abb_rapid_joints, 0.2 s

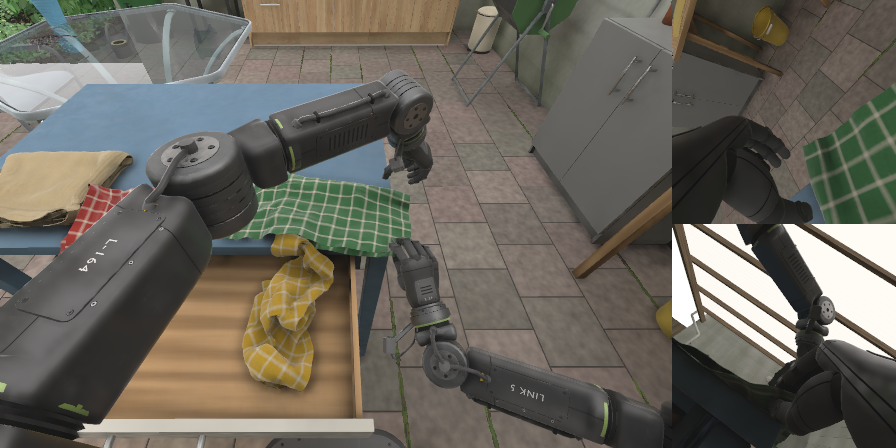R joints 15 49 -68 119 -89 -60 116, 452 -113 802, 92 24 -30, 29 8 95, 0, tips 14 36 102, 18 48 105, 3 49 105, -10 45 102, -23 46 92. L joints 87 -7 -85 53 76 -66 -28, 598 -134 856, 29 32 -90, -16 95 28, 46, tips 13 -10 105, 18 -69 105, 3 -68 105, -11 -69 102, -23 -71 92. Torso joints 597. Base. Head 0 50. Camera 130 -2 1263, 64 0 -77, 0 -100 0
T_ROB_R: MoveAbsJ [14.6,49.3,-67.8,119.4,-89.5,-59.6,116.4], vmax, fine, tool0;
T_ROB_R: g_MoveTo 0.0;
T_ROB_R: Set_thumb [13.7,35.8,102.0];
T_ROB_R: Set_index [17.7,47.5,104.6];
T_ROB_R: Set_middle [3.4,49.0,104.6];
T_ROB_R: Set_ring [-10.4,44.6,102.3];
T_ROB_R: Set_little [-22.8,46.2,91.7];
T_ROB_L: MoveAbsJ [86.6,-7.4,-85.4,52.8,76.2,-65.9,-28.3], vmax, fine, tool0;
T_ROB_L: g_MoveTo 46.0;
T_ROB_L: Set_thumb [12.6,-10.1,104.7];
T_ROB_L: Set_index [18.0,-68.9,105.2];
T_ROB_L: Set_middle [3.2,-68.5,105.4];
T_ROB_L: Set_ring [-10.6,-68.7,101.7];
T_ROB_L: Set_little [-23.1,-70.5,91.8];
Set_torso [596.9];
Set_base [0.0,0.0,0.0];
Set_head [0.0,49.9];

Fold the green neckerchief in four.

T_ROB_R: Set_thumb [14.4,43.8,98.9];
T_ROB_R: Set_index [17.7,42.6,102.2];
T_ROB_R: Set_middle [3.6,46.1,103.4];
T_ROB_R: Set_little [-22.6,46.2,91.7];
T_ROB_L: MoveAbsJ [85.5,-14.1,-85.7,44.2,76.9,-65.4,-34.5], vmax, fine, tool0;
T_ROB_L: Set_thumb [12.7,-10.5,104.1];
T_ROB_L: Set_index [17.9,-69.0,105.1];
T_ROB_L: Set_middle [3.3,-68.5,105.4];
T_ROB_L: Set_little [-23.5,-70.2,91.7];
Set_head [-0.2,49.9];
